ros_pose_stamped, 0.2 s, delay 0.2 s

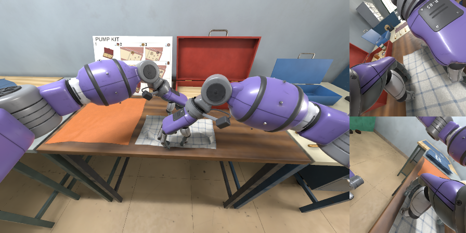R 452 16 816, 0 -1 -100, -11 99 -1, 34, tips 15 22 124, 24 71 125, 6 71 125, -10 41 66. L 580 7 818, 0 -1 -100, -16 99 -1, 34, tips 15 -22 124, 24 -71 125, 6 -71 126, -10 -40 66. Base. Head 3 41. Camera 212 4 1151, 75 4 -66, 5 -100 0
right_pose: {position: {x: 0.4520, y: 0.0161, z: 0.8157}, orientation: {x: -0.056, y: 0.998, z: -0.006, w: 0.001}}
right_gripper: {position: 0.0341}
right_thumb: {thumb_x: 0.0147, thumb_y: 0.0222, thumb_z: 0.1241}
right_index: {index_x: 0.0241, index_y: 0.0712, index_z: 0.1254}
right_middle: {middle_x: 0.0065, middle_y: 0.0714, middle_z: 0.1253}
right_ring: {ring_x: -0.0098, ring_y: 0.0405, ring_z: 0.0656}
left_pose: {position: {x: 0.5803, y: 0.0073, z: 0.8178}, orientation: {x: 0.082, y: -0.997, z: 0.004, w: 0.000}}
left_gripper: {position: 0.0340}
left_thumb: {thumb_x: 0.0147, thumb_y: -0.0222, thumb_z: 0.1243}
left_index: {index_x: 0.0236, index_y: -0.0713, index_z: 0.1249}
left_middle: {middle_x: 0.0063, middle_y: -0.0712, middle_z: 0.1256}
left_ring: {ring_x: -0.0103, ring_y: -0.0399, ring_z: 0.0656}
base: {forward: 0.0000, left: 0.0000, turn_left: 0.000}
head: {pan: 0.052, tilt: 0.721}

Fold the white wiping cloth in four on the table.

right_pose: {position: {x: 0.4519, y: 0.0154, z: 0.8112}, orientation: {x: -0.056, y: 0.998, z: -0.005, w: -0.002}}
right_gripper: {position: 0.0346}
right_thumb: {thumb_x: 0.0148, thumb_y: 0.0218, thumb_z: 0.1241}
right_middle: {middle_x: 0.0065, middle_y: 0.0715, middle_z: 0.1253}
right_ring: {ring_x: -0.0099, ring_y: 0.0412, ring_z: 0.0651}
left_pose: {position: {x: 0.5800, y: 0.0066, z: 0.8135}, orientation: {x: 0.082, y: -0.997, z: 0.004, w: 0.000}}
left_gripper: {position: 0.0342}
left_thumb: {thumb_x: 0.0148, thumb_y: -0.0222, thumb_z: 0.1243}
left_index: {index_x: 0.0236, index_y: -0.0714, index_z: 0.1249}
left_middle: {middle_x: 0.0062, middle_y: -0.0716, middle_z: 0.1249}
left_ring: {ring_x: -0.0103, ring_y: -0.0403, ring_z: 0.0653}
base: {forward: -0.0001, left: 0.0000, turn_left: 0.000}
